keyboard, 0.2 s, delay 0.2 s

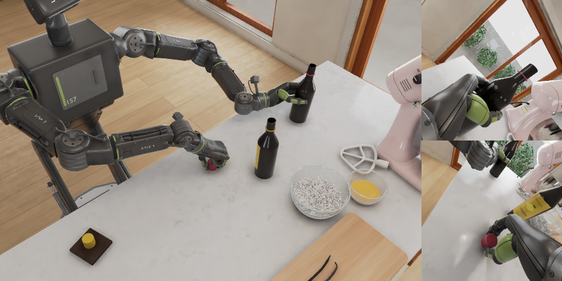R 16 1026 895, 0 100 1, 94 0 35, 23, tips 15 27 124, 24 66 126, 7 64 125, -11 43 56, -22 42 51. L 346 934 1138, 92 0 -39, -39 2 -92, 52, tips 17 -17 124, 20 -85 125, 3 -84 125, -12 -84 122, -28 -86 110. Camera 1044, 1 71 70, 100 -1 0

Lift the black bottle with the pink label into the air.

R> x15 L> x15 ring -1 1 -1 little -1 -1 -1
